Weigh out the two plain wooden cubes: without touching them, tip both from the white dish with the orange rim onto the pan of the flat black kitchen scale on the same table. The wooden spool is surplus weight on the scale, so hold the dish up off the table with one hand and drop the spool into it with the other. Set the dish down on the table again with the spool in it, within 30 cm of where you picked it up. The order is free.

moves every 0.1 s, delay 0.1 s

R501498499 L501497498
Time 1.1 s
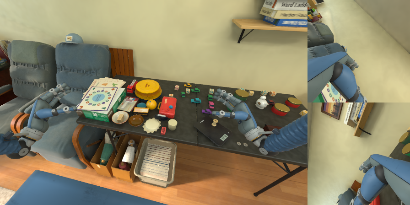C542 R595626392410483540542490590154t526483696i537667699m507668700r478668694e637548303 L382616393582484554557524421154t526517696i537333699m507332700r478331694e333543298

Ri499500500m500497500
Ri496500500m500469498r500484502
Ri493500499m501431477r500434490
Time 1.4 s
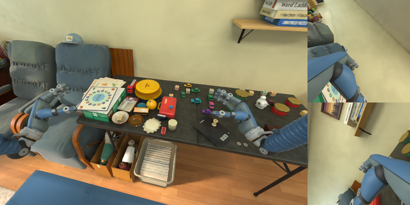C542 R595626392410483540542490590154t526483696i537667698m507667700r478668694e637548303 L383616393582484554557524421154t526517696i537333699m507332700r478331694e333543298

R500499498i492500499m503416440r502407454
Ri494501499m503441434r504423417
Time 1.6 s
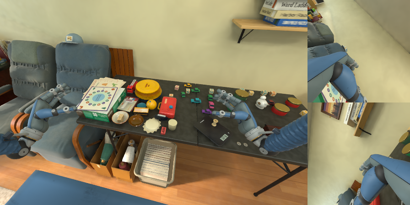C542 R595626392410483540542490590139t526483696i533666698m507629694r478640695e637548303 L383616393582484554557524421154t526517696i537333699m507332700r478331694e333543298

Rm503476455r504466428
Ri499500500m501494483
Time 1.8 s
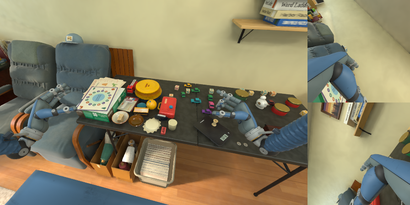C542 R595626392410483540542490590113t526483696i528667697m509576643r480570644e637547303 L383616393582484554557524421154t526517696i537333699m507332700r478331694e333543298

Rm500498490r500501490
Rm500500493
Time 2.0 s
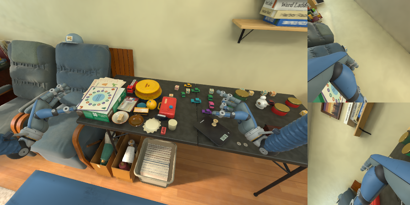C542 R595626392410483540542490590111t527482696i527668697m511570627r482564609e637547304 L383616393582484554557524421154t526517696i537333699m507332700r478331694e333543298

Rm500500495r500500499 Li499500500m500503500
Li496500500m500531498r500517502
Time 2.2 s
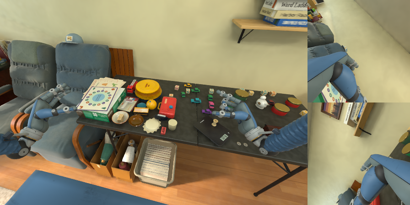C542 R595626392410483540542490590111t526482696i527667697m510570621r482565607e637548304 L383616393582484554557524421154t526517696i537333699m507332700r478331694e333543298

Li493500499m501569477r500566490
Li492500499m503584440r502593454
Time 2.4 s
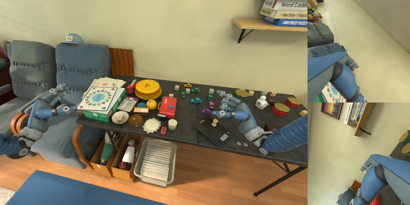C542 R595626392410483540542490590111t526482696i527667697m511570620r482565606e637548304 L383616393582484554557524421154t526517696i536333698m507342700r478336694e333543298

Li494499499m503559434r504576417
Lm503524455r504534428
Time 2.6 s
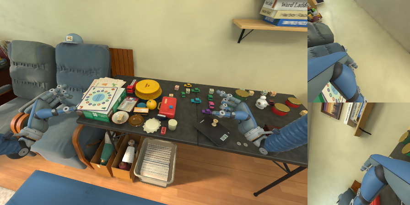C542 R595626392410483540542490590110t526482696i527667697m511570620r482564606e637548304 L383617393582484554557524421122t526517696i530333698m508406671r478402679e333543298

Li499500500m501506483
Lm500502490r500500490
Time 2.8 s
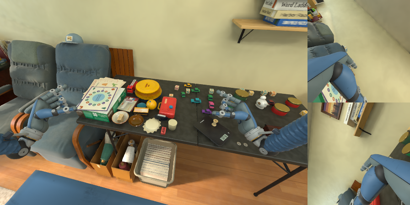C542 R595626392410483540542490590110t526482696i527667697m511570620r482564606e637548304 L383617393582484554557524421111t526518696i527332697m510429631r481436617e333543298

Rt500501500i500499500 Lt500499500i500501500m500500493
R503502498499501498500t500509502i499491503 L504500499499499502500t500491502i500509503
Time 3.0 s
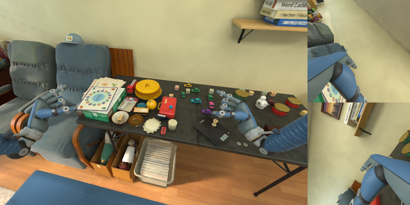C542 R595626392410483540542490590110t526482696i527667697m511570620r482564606e637548304 L383616393582484554557524421110t527518696i527333697m511430625r482436607e333543298

R506507498496503496500t500514502i499487502 L510503499498497504500t500486502i500514502
R510514497492506492500t500514501i500483501 L519508499496495507500t500486501i499518501m500500499
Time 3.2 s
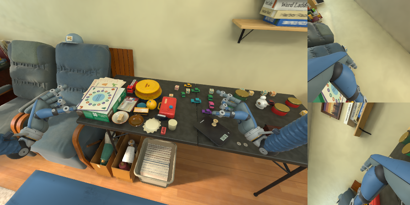C542 R595626392410483540542490590107t526484697i527664698m511570620r482564606e637548304 L383617393582484555557524421107t527516697i527335698m511430620r481436607e333543298

R514521497488509489500i500488500 L527511498494493509500t500492500
R516524496486511486500i500489500 L532514498493492511500i500511500
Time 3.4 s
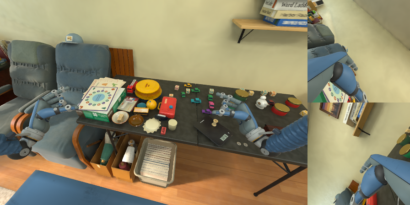C542 R597629392411488543544492589091t526494698i526652700m511570620r482564606e638546303 L385618393581488557558524422091t526506698i527349700m511430620r481436607e333542298

R516526496485511485500i500487500 L534515498492491511500i500513500
R516526497484511484500t500503498i500488500 L533516499492491512500t500497498i500513500
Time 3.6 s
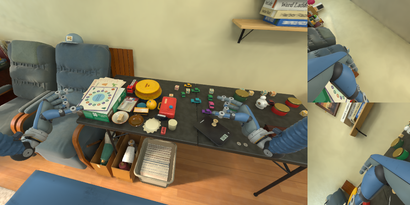C542 R599634392413498550550495587081t527500700i526645700m511570620r482564606e638541303 L390621393579495561561525424082t527500700i526355699m511430620r481436607e334541299

R515525498484511485500t500511500i500489500 L533516499491492512500t500490500i500512500
R514525498484511484500t500513500i500488500 L533516500491492512500t500488500i500513500
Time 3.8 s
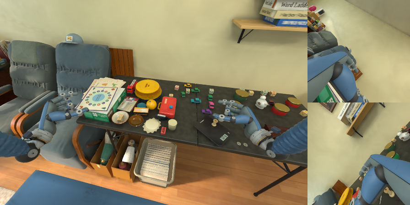C542 R602639392417511555555498583077t527500698i527636700m511570620r482564606e637536303 L395625394575503566564525427077t527501698i526365700m511430620r481436607e335540301

R514526497485511484500t500512500i500488500 L533516499491493512500t500488500i500512500
R514526498485511484500t500511500i500488500 L533516500492492512500t500489500i500512500
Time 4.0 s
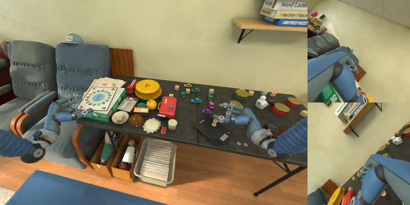C542 R605644392423523559561501579065t527509698i526629700m511570620r482564606e635532304 L400629394570512570566526429065t527492698i526372700m511430620r481436607e336540304

R514526499484511485500t500511500i501489500 L533515500492492513500t500489500i501512500
R513526499484511485500t500511500i500495500e463482517 L534515500492492512500t500489500i501512500
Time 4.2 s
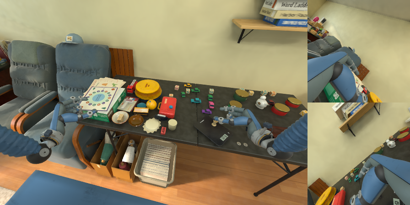C542 R608650392429535561566502575054t527516698i527621700m511570620r482564606e632528305 L405632394566520573568528432055t527485698i527380700m511430619r481436607e339540307

R513526500484512484500t500511500i500496500e457484519 L534516500491492512500t500489500i501512500
R513527500484512484500t500511500e452488521 L534516500491492512500t500489500i501511500
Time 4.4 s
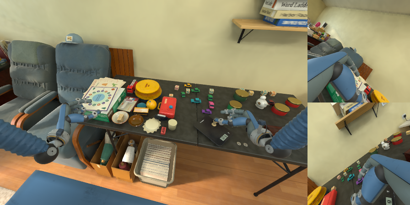C542 R611655392437546562571503570044t527523698i527616700m511570620r482564606e627524307 L410635395559528575569530434044t527478698i527388700m511430619r481436607e342541312

R513527501484512484500t500499500i500498500 L534516501491492512500t500488500i501512500
R512525501486510486500t500505499i500492499m500500498r500500498 L534516501492493512500t500487500i501512500
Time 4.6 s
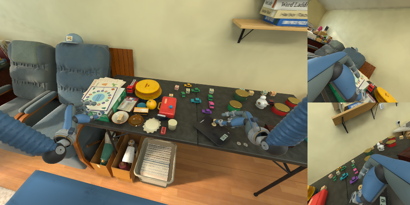C542 R613661392446557561576503565037t527530698i527615700m511570620r482564606e620522311 L416639395553536577571531437033t527472698i528395700m511430619r481436607e347542318

R509521500488509487500t500505500i500499500m500501500r500500501 L534516501492493512500t500486500i500505500
R507514500492506491500t500510499i500495499m500500499r500500499 L534516501492492512500t500488500i501504500
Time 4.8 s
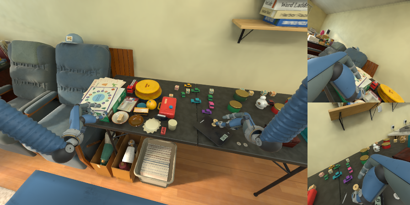C542 R616666392454567559580502560036t527529698i527613700m511570619r482564606e612521314 L421643395546543577572533439021t527464698i529402700m511430619r481436607e353543325

R503506500495504494500t500503500i500503500m500500501r500500501 L535516501491492512500t500488500i500502500
Rm500500501 L535517501491492512500t500488500
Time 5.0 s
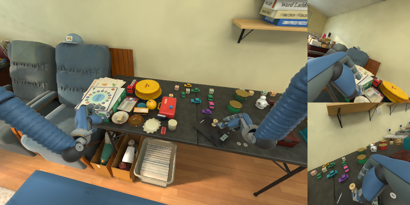C542 R618670392461573557583501556030t527535698i527612700m511570619r482564606e606521316 L426646395539550577572535441012t527455698i529405700m511430619r481436607e360546331

R500499499 L536517501492492512500t500497499i500505499m500500499r500500499
Ri499501500 L535517502492491512500t501492497i502511497m500500496r500499496
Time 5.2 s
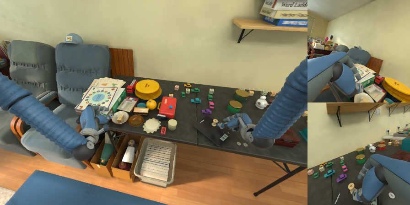C542 R618670392463574556584500555029t527537697i528613699m511570619r482564606e604520316 L431650396531557576573537443004t527448698i529406700m511430619r481436607e369548337

L536517502492491512500t500498499i500502499m500500501r500499500
L536518503492491512500t500492499i500504499m500500498r500500498
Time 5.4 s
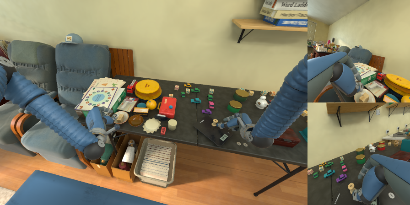C542 R618671392464575556584500555030t527536698i528614700m511570620r482564606e603520316 L436653396523562575573540445000t527445697i530411699m511430618r481435605e377551342

L535519503492492512500t500488497i501507497m500500495r500500495
R500499499 L532522504492492511500t501487496i502510496m500501495r500500495
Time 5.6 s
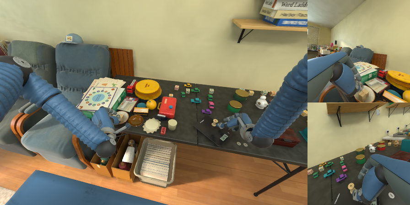C542 R618671392464575556584500555030t527536698i527614699m511570620r482564606e602520316 L442657396514567573573543447000t527442697i530412698m511430618r481435605e386554347

L527525505492492511500t499506502i498491502m500500503r500500504
L520527507493493510500i498491503m500500504e537524508
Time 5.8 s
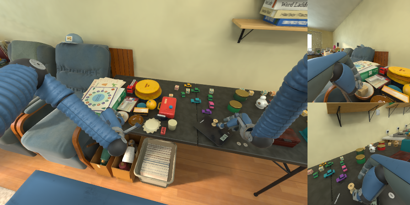C542 R618671391464575556584500555030t527536698i527614699m511570620r482564606e602520316 L447661397505571571573546449000t527437695i531416697m511430614r481435600e395558350

L512528507494495508500m500500504e530521505
L505525507495496506500t500502501m500500502r500500501e520518502
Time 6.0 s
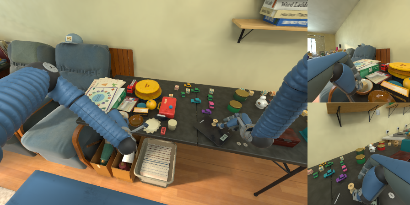C542 R618671391464575556584500555030t527536698i527614699m511570620r482564606e602520316 L450666398497574568573548451000t526441697i530409699m511430617r481435605e403562351

L501520506496498504500
L499513504
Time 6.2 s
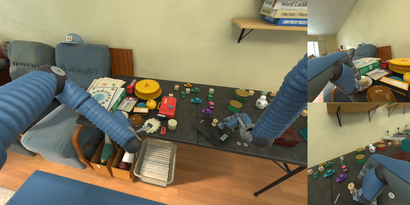C542 R618670391464575556584500555030t527536698i527614699m511570620r482564606e602520316 L451671399491575565572550452000t526444698i529407700m511430619r481435606e407565352

L500506501499500501500
hold
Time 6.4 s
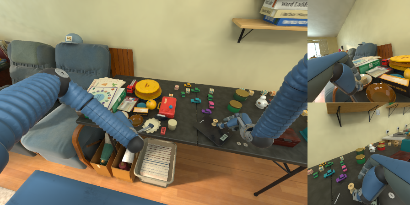C542 R618670391464575556584500555030t527536698i527614699m511570620r482564606e602520316 L451674400489576563572550452000t526443698i529407700m511430619r481435606e409567352

hold
hold
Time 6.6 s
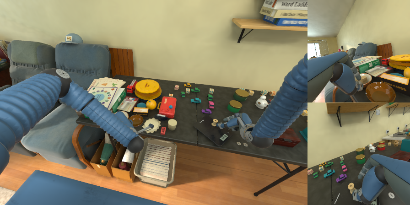C542 R618670391464575556584500555030t527536698i527614699m511570620r482564606e602520316 L451675400489576563571551452000t526443698i529407700m511430619r481435606e409568352

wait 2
R500498499 L499497499
R500497499
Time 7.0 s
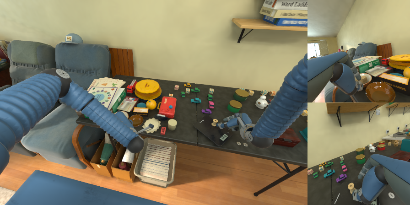C542 R618670391464575556584500555030t527536698i527614699m511570620r482564606e602520316 L451675400489577563571550452000t526443698i529407700m511430619r481435606e409568352

hold
hold
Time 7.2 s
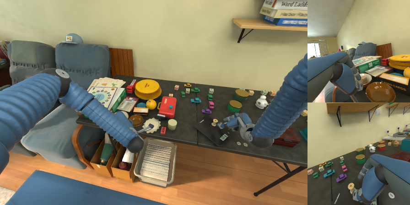C542 R618670391464575556584500555030t527536698i527614699m511570620r482564606e602520316 L451675400489577563571550452000t526443698i529407700m511430619r481435606e409567352

hold
R499499499
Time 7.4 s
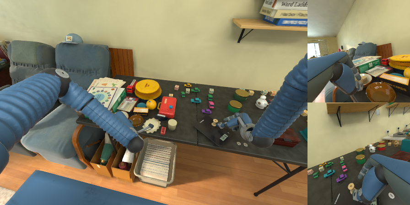C542 R618670391464575556584500555030t527536698i527614699m511570620r482564606e602520316 L451675400489577563571550452000t526443698i529407700m511430619r481435606e409567352

R498502502 L500501500
R495507505 L499504502
R493512509 L499507505500499500500
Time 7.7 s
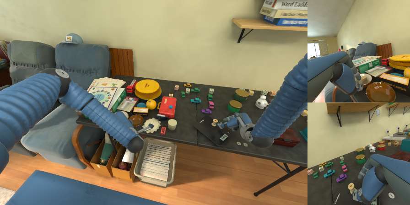C542 R618670392464575556584500555030t527536698i527614699m511570620r482564606e602520316 L451675400489577563571550452000t526443698i529407700m511430619r481435606e409567352

R491517512 L498510507
R490518515 L498511508
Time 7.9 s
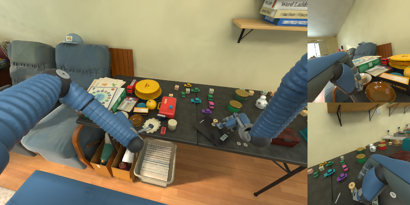C542 R616673393463575555583500555030t527536698i527614699m511570620r482564606e602522317 L451676401489577563572550452000t526443698i529407700m511430619r481435606e409568352

R489519514 L498511509
R490515512 L499511509500499500500
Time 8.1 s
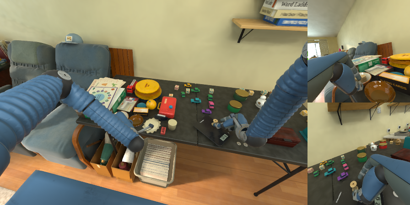C542 R615676396463575555583500555030t527536698i527614699m511570620r482564606e601526318 L450678403488577563572550452000t526443698i529407700m511430619r481435606e410569352

R492512509 L499511508
R495506505e493515504 L499509506
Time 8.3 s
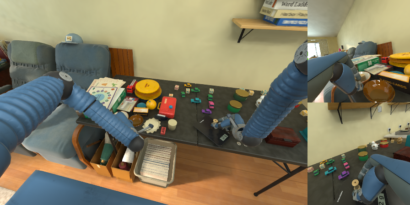C542 R613679398463575555583500555030t527536698i527614699m511570620r482564606e599529319 L450680405488577563572551452000t526443698i529407700m511430619r481435606e411571351

Re494510503 L499507504
L500503503
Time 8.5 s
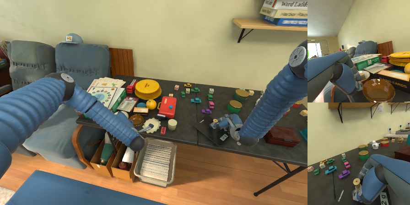C542 R612681400463575556584500555030t527536698i527614699m511570620r482564606e598531319 L450683406487577563572551453000t526443698i529407700m511430619r481435606e412572351

L500501501
hold
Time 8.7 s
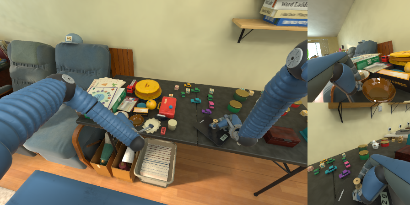C542 R612682400464575556584500555030t527536698i527614699m511570620r482564606e597531320 L450684407487577563572551453000t526443698i529407700m511430619r481435606e412573351

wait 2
Rt500503500i500497500 Lt500496500i500504500
Rt500504500i500496500 Lt500495500i500505500
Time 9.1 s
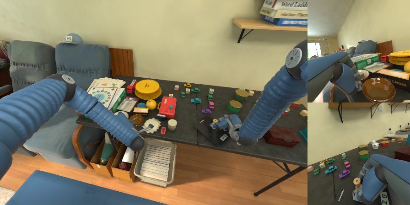C542 R612682400464575556584500555030t527536698i527614699m511570620r482564606e597531320 L450684407488577563572550453000t526443698i529407700m511430619r481435606e412573351

Lt500495500i501505500
Rt499503500i500496500 Lt500495500i500504500
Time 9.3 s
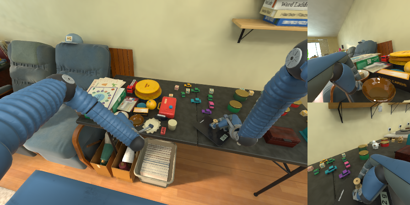C542 R612682400464575556584500555027t527538698i527612700m511570619r482564606e597531320 L450684407488577563572550453000t526440698i530410700m511430619r481435606e412573351

Rt499503500i500496500 Lt500498500i500502500
Rt500503500 Lt501497498i501505498m500500499r500500499
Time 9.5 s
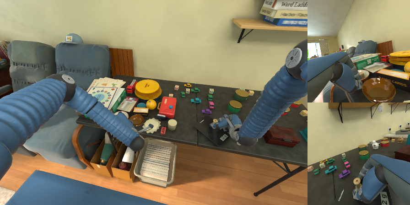C542 R612682400464575556584500555024t527540698i527610700m511570619r482564606e597531320 L450684407488577563572550453000t526438698i530411701m511430619r481435606e412573351

Rt500503500i500496500 Lt501493497i502509496m500500495r500500495
Rt500503500i500496500 Lt501490497i502511496m500501495
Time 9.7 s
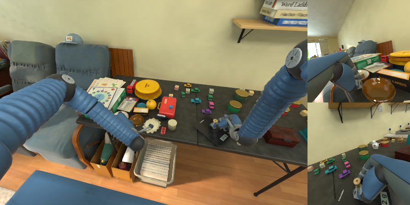C542 R612682400464575556584500555021t526542698i528608700m511570619r482564606e597531320 L450684407488577563572550453000t526438698i530411701m511430619r481435606e412573351

Rt500503500i500496500 Lt501490497m500500495r500500495
Rt500503500i500496500 Lm500500495r500500495
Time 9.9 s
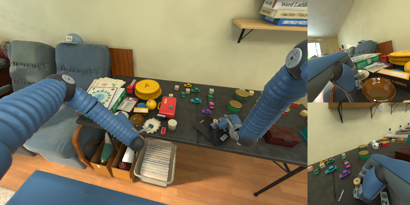C542 R612682400464575556584500555018t526544698i528606700m511570619r482564606e597531320 L450684407488577563572550453000t527437697i530413700m511430615r481435602e412573351

Rt500503500i500496500 Lm500500495
Rt500503500i501495500 Lm500500495r500499496
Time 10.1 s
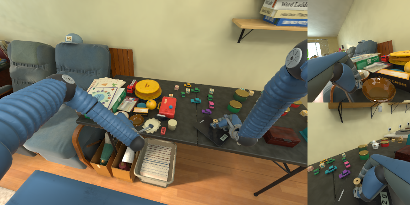C542 R612682400464575556584500555015t526546698i528603700m511570619r482564606e597531320 L450684407488577563572550453000t527437697i530412700m511430612r481435599e412573351

Rt500503500i501495500 Lm500500495r500499496
Rt500501500i500498500
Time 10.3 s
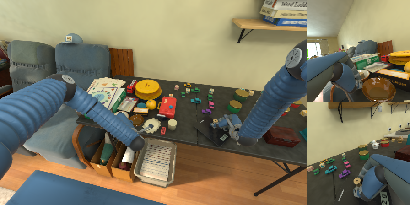C542 R612682400464575556584500555013t527547698i528601700m511570619r482564606e597531320 L450684407488577563572550453000t527437697i530412700m511430609r481435597e412573351

Rt500504499i500495498m500500497r500500498 Lm500500495r500499496
Rt501509498i501492497m500499495r500500495
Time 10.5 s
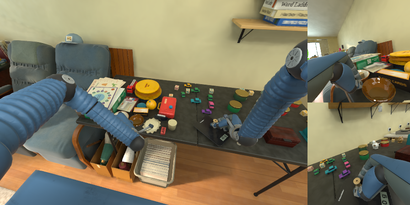C542 R612682400464575556584500555012t527547698i529600700m511570620r482564606e597531320 L450684407488577563572550453000t527437697i530412700m511430606r481434594e412573351

Rt501510497i502491497m500499495 Lm500499497r500498497
Rt501511498i501491498m500500495r500500495 Lm500498498r500498498
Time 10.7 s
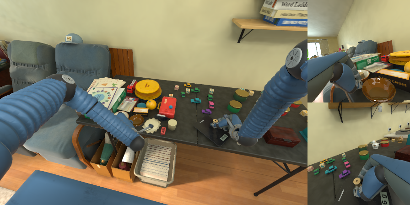C542 R612682400464575556584500555011t527547698i529599699m511570617r482564604e597531320 L450684407488577563572550453000t527437697i530412700m511430603r481433592e412573351

Rm500500495r500500495
Rt501510498m500500495r500501495
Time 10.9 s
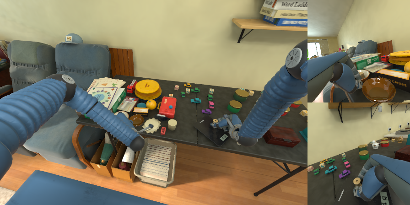C542 R612682400464575556584500555010t527548697i529599699m511569614r482564601e597531320 L450684407488577563572550453000t527437697i530412700m511429602r481432590e412573351

Rm500500495r500501496
Rm500500495r500501496
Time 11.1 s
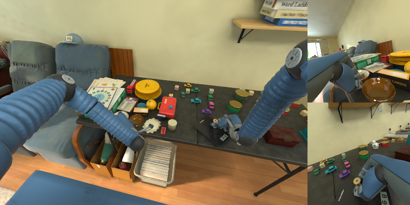C542 R612682400464575556584500555010t527548698i529600700m511570610r482565597e597531320 L450684407488577563572550453000t527437697i530412700m511428601r481431590e412573351

Rm500500495r500501496
Rm500500495r500501496
